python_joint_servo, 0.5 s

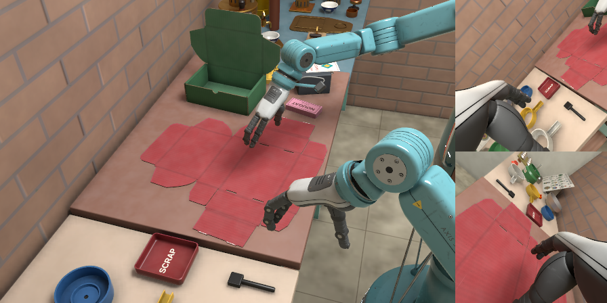R joints 62 20 -61 80 57 -59 -22, 577 -41 110, 18 -8 -98, 40 92 0, 96, tips 15 -12 123, 21 106 124, 4 106 125. L joints -4 61 37 133 68 -91 17, 383 410 279, 2 3 -100, -99 11 -2, 96, tips 15 12 123, 21 -106 124, 4 -106 125. Torso joints 304. Base. Camera 327 898 849, 28 -72 -64, -95 -32 -5
right.servo_j([1.084, 0.351, -1.062, 1.393, 0.992, -1.025, -0.387])
right.gripper.move(0.096)
right.move_thumb(0.015, -0.012, 0.123)
right.move_index(0.021, 0.106, 0.124)
right.move_middle(0.004, 0.106, 0.125)
left.servo_j([-0.064, 1.073, 0.645, 2.319, 1.192, -1.582, 0.293])
left.gripper.move(0.096)
left.move_thumb(0.015, 0.012, 0.123)
left.move_index(0.021, -0.106, 0.124)
left.move_middle(0.004, -0.106, 0.125)
torso.move(0.304)
base.move(0.000, 0.000, 0.000)

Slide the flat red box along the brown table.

right.servo_j([1.090, 0.269, -1.070, 1.206, 1.010, -0.954, -0.490])
left.servo_j([0.355, 1.131, -0.118, 2.231, 1.018, -1.286, 0.232])
